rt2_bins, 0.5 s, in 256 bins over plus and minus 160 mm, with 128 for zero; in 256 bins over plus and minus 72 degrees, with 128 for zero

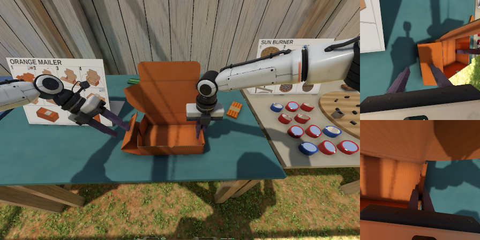R 491 -88 29, 1 0 -100, 2 -100 0, 9. L 485 250 64, 1 -55 -84, 2 -84 55, 70. Base. Head 0 48. Camera 148 0 506, 67 0 -74, 0 -100 0

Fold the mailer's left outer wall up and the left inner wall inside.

0 128 128 128 128 128 128 255 128 100 131 112 128 128 146 128 128 128 128 128
